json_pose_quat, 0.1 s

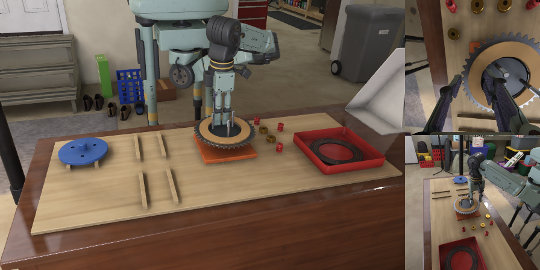R 683 5 88, -8 0 -100, 100 0 -8, 44. Base. Camera 1520 -257 520, -84 21 -50, 24 97 1
{"arm": {"position": [0.683, 0.005, 0.088], "rotation": [0.029, -0.708, -0.705, 0.027], "gripper": 0.044}, "base": [0.000, 0.000, 0.000]}

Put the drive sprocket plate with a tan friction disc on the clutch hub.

{"arm": {"position": [0.683, 0.005, 0.089], "rotation": [0.027, -0.708, -0.705, 0.025], "gripper": 0.030}}
